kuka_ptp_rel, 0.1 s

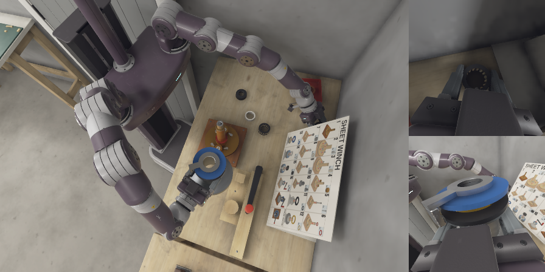R joints 28 53 21 78 -116 -98 25, 465 -175 280, 2 100 -8, 100 -2 1, 74. L joints 12 103 -12 42 -106 -16 91, 739 276 19, 69 -12 -72, -17 -99 0, 51. Torso joints 849. Base. Camera 619 -305 1033, -28 26 -92, 84 54 -11

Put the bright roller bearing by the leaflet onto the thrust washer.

R: GRIP(64.8)
L: PTP_REL {A1 0.06, A2 -0.75, A3 0.31, A4 1.01, A5 1.91, A6 0.11, A7 -2.03}
L: GRIP(41.3)
